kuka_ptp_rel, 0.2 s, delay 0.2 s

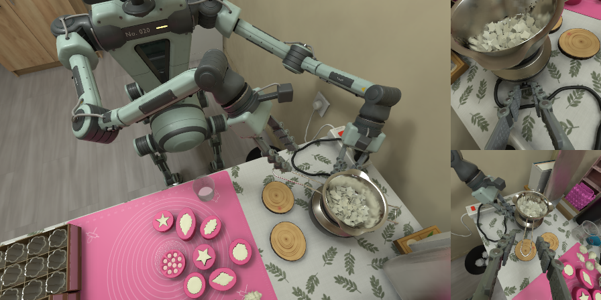R joints 83 -3 -56 74 -123 81 20, 654 217 204, 46 51 -73, 74 -67 0, 45. L joints 55 49 -26 69 -105 84 -38, 711 402 37, 44 -36 -82, -65 -76 -2, 23. Torso joints 234. Camera 833 21 626, -48 15 -86, 33 94 -2

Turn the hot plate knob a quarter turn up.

L: PTP_REL {A1 -3.97, A2 2.43, A3 -0.25, A4 7.12, A5 -4.61, A6 -5.44, A7 1.87}
L: GRIP(16.9)
